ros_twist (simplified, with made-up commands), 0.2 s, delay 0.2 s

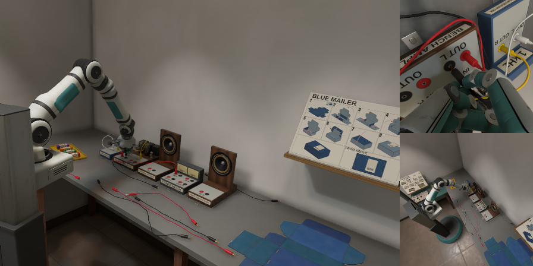R 731 -1 94, 50 33 -80, 87 -12 49, 22, tips 0 24 109, 6 -4 142, -16 -18 81, -7 6 143, -16 -5 147. Base. Camera -771 -934 787, 91 29 -30, 33 -94 9

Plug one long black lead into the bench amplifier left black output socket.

twist: {linear: {x: 0.000, y: 0.000, z: 0.000}, angular: {x: 0.00, y: 0.00, z: 0.00}}
gripper: {position: 0.019}
thumb: {thumb_x: 0.000, thumb_y: 0.000, thumb_z: 0.000}
index: {index_x: 0.000, index_y: 0.000, index_z: 0.000}
middle: {middle_x: 0.000, middle_y: 0.000, middle_z: 0.000}
ring: {ring_x: 0.000, ring_y: 0.000, ring_z: 0.000}
little: {little_x: 0.000, little_y: 0.000, little_z: 0.000}
cmd_vel: {linear: {x: 0.000, y: 0.000}, angular: {z: 0.00}}
